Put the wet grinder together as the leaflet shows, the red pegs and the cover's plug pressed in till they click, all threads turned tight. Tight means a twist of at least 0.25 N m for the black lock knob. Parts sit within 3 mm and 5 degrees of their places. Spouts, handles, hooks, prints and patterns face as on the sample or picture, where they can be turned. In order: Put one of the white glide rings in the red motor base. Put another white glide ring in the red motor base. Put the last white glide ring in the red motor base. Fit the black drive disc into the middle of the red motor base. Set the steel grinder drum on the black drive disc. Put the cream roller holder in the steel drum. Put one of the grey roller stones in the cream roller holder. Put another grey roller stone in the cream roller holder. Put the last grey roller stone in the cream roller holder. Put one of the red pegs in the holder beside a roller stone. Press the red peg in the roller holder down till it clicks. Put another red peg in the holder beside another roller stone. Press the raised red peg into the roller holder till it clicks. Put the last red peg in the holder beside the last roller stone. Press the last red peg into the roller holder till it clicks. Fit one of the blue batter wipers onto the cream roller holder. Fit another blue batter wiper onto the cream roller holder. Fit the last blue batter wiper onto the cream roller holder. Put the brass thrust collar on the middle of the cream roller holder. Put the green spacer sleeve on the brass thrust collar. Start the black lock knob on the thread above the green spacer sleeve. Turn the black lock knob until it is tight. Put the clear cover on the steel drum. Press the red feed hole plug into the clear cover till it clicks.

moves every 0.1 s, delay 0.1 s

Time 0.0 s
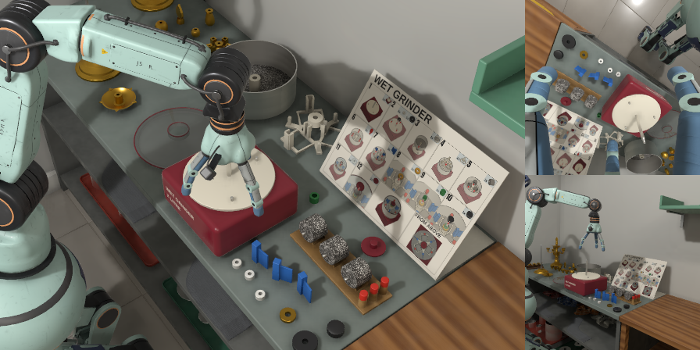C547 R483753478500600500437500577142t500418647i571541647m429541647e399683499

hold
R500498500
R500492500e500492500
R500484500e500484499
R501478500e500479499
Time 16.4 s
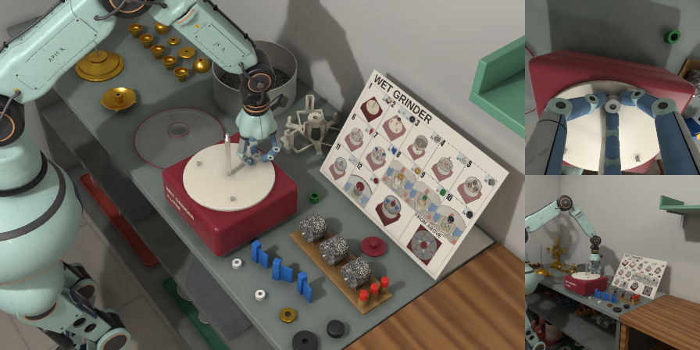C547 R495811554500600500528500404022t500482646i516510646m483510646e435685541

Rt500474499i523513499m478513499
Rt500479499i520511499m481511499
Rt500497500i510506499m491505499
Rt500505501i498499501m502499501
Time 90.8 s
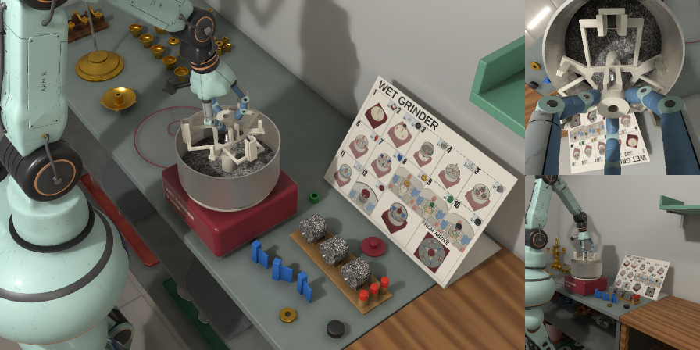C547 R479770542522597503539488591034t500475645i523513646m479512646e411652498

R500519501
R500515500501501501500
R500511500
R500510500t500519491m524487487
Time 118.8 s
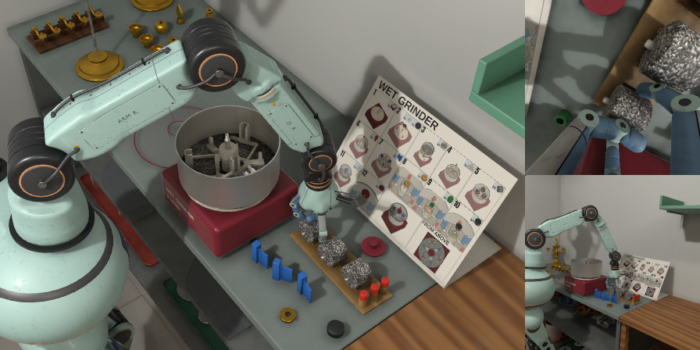C547 R531834521508600505418509444057t500528603i536521647m465520646e476700508

Ri489494499m504498500
Ri488494498m507497500
Ri487495497m510496499
Ri486495497m513495499
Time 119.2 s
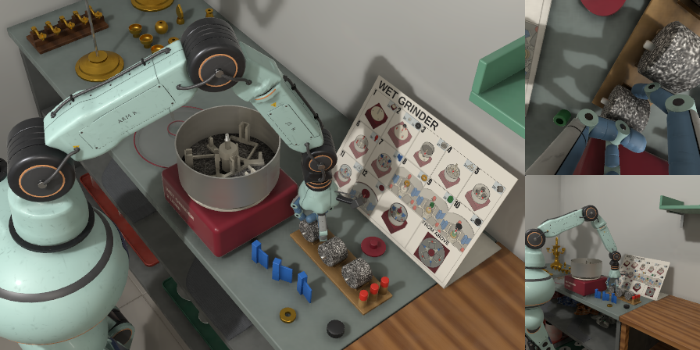C547 R531834521508600505418509444053t500528603i533517647m466518647e476700508

Ri485497496m515495497
Ri484499496m517496496
Ri484500496m516498496
hold
hold
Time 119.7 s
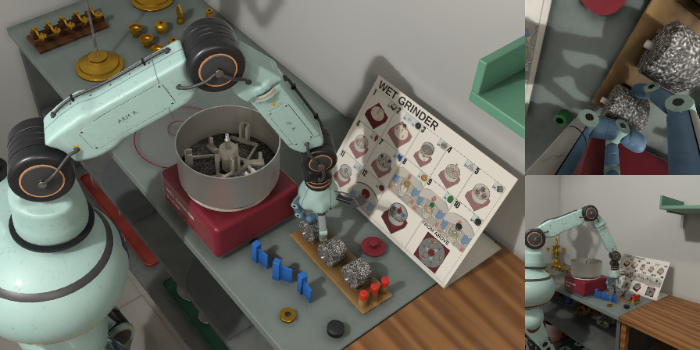C547 R531834521508600505418509444052t500528603i533517647m467518648e476700508

hold
R500494500
R500487500
R500484500
R499485500
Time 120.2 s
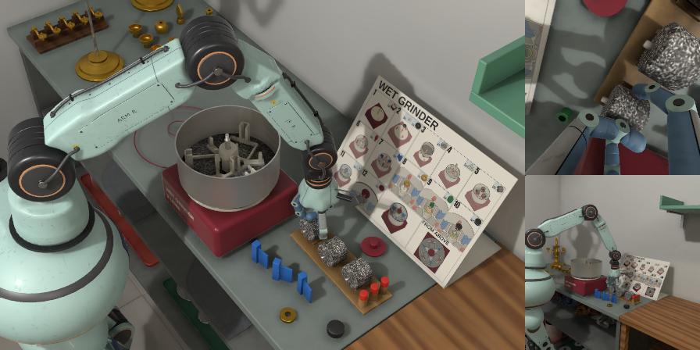C547 R531831521508600505418509444053t500528603i533518647m467518648e475699508

R499491500
hold
R500499499
hold
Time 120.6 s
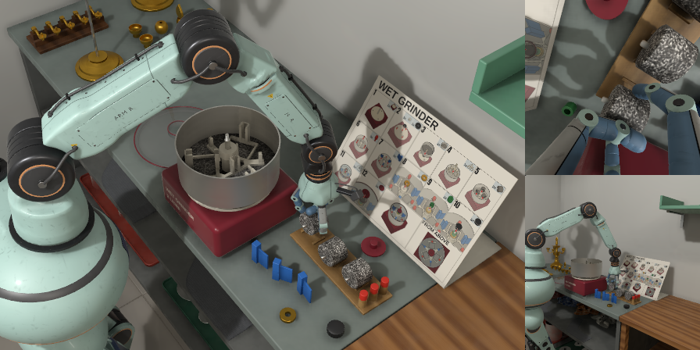C547 R531828521508600505418509444053t500528603i533518647m467518648e473696507

R500499500
hold
hold
hold
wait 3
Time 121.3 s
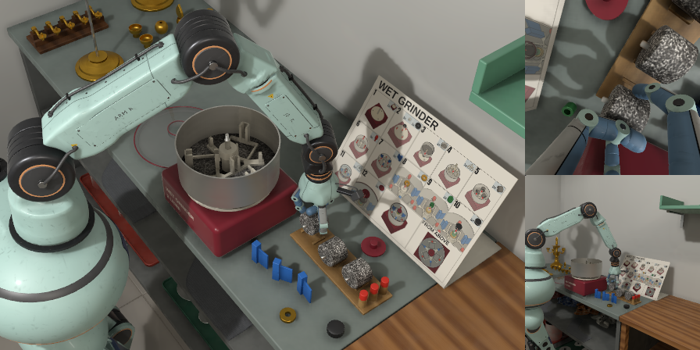C547 R531828521508600505418509444053t500528603i533518647m467518648e473696507

R500491501500499501500
R499480500499497501500
R499467500499495500500
R499459501500494500500
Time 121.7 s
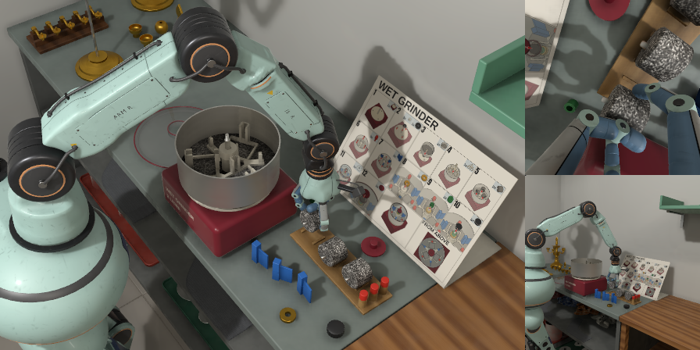C547 R531824522507600505419509442053t500528603i533518647m467518648e472693507

R497453502500494500500
R495449503500493501500
R492449506500492501500
R489451508499493501500
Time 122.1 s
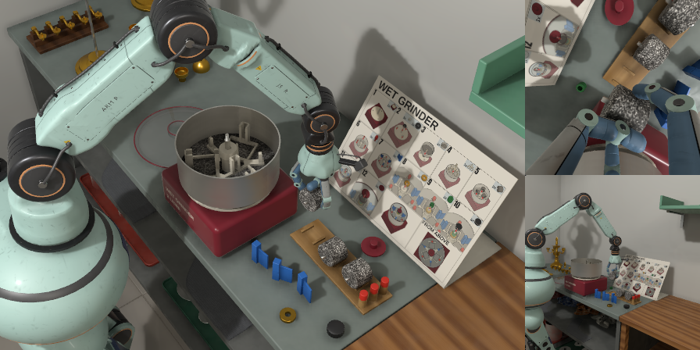C547 R530804522507600506425509435053t500528603i533518647m467518648e463681505

R486452510499493500500
R484453513500492500500
R480457516500492501500
R476462519500492501500
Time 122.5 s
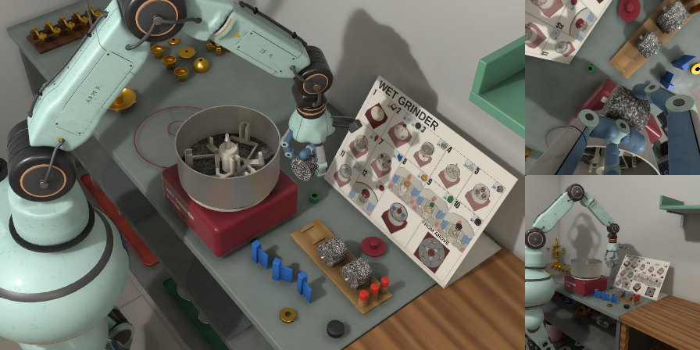C547 R524783527507600506433509426053t500528603i532518647m467518648e451670504

R470471524500491501500
R465482528500491501500
R463496530500491501500
R463508531500491501500
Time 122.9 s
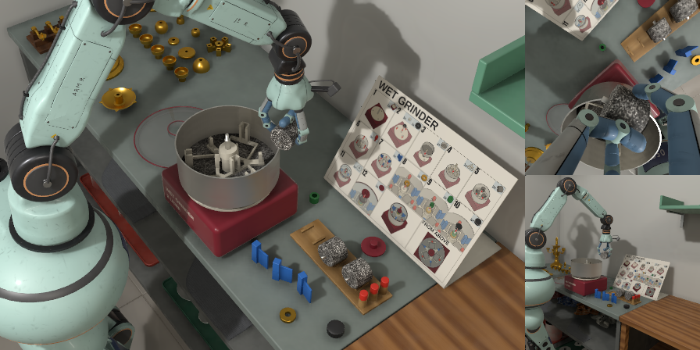C547 R512770537505600507443508418053t500528603i533518647m467518648e439662506

R463515531500492501500
R465517529500493500500
R468517526500493500500
R472514523500494501500
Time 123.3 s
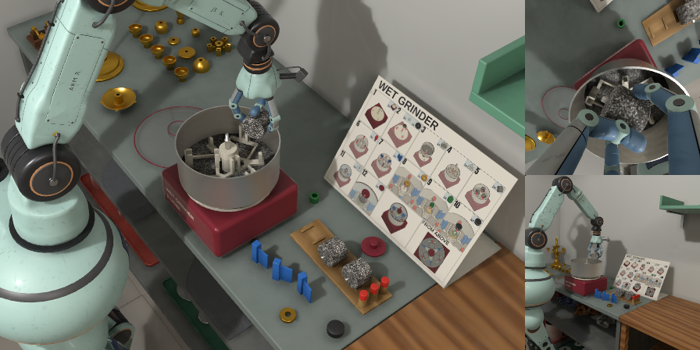C547 R496776551504600507454508412053t500528603i532518647m467518648e433661510

R479510517500496501500
R487506510501498500500
R494502505501499500500
R498500501
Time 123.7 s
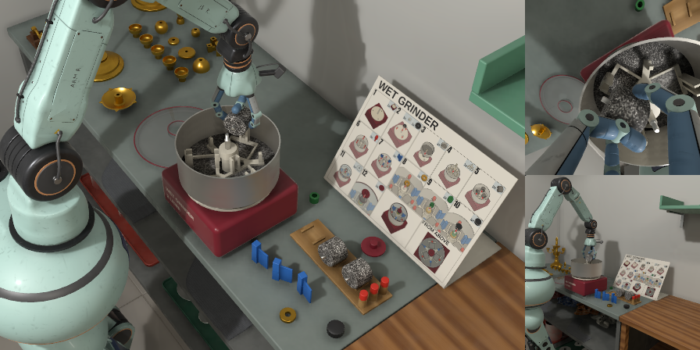C547 R486781559504600507459508409053t500528603i532518647m467518648e431661514

hold
hold
hold
hold
hold
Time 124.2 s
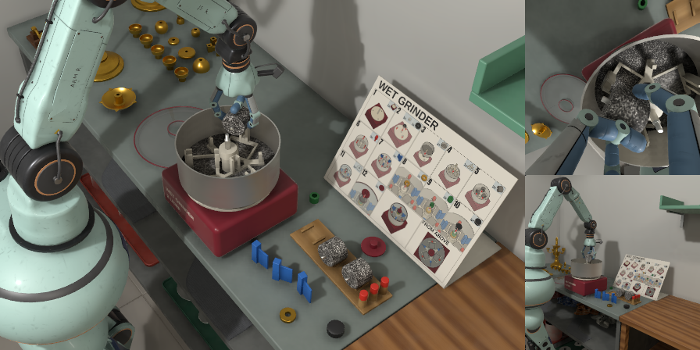C547 R486781559503600507460508409053t500528603i532518647m467518648e431661514

R500498499
hold
hold
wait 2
R501508500499500500500
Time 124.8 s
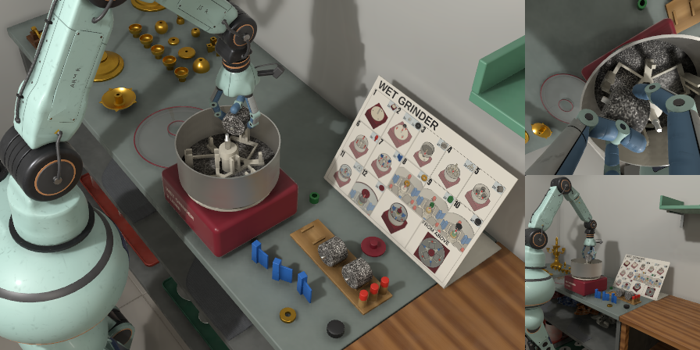C547 R486781559503600507460508409053t500528603i532518647m467518648e431661514

R501516499498501501500
R501520500498501501500
R501519500
R500517500
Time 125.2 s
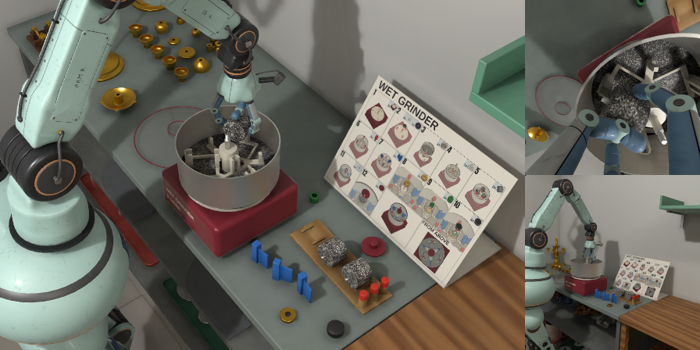C547 R486787559502600505459506409053t500528603i533518647m467518648e435664516

R500513500
R500512500
R500513500
R500513500
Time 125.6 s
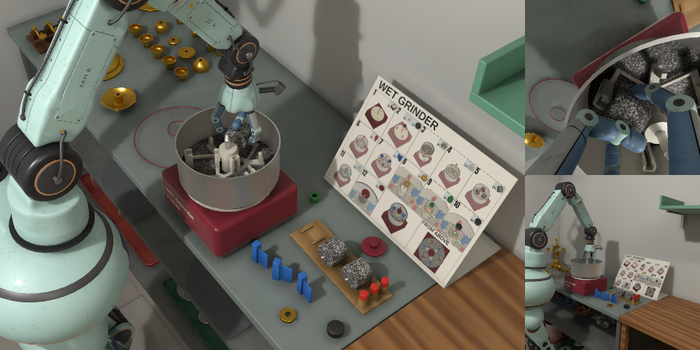C547 R486794559503600505459506409053t500528603i532518647m467518648e438667519

R500510500
R500506500
R500501500
hold
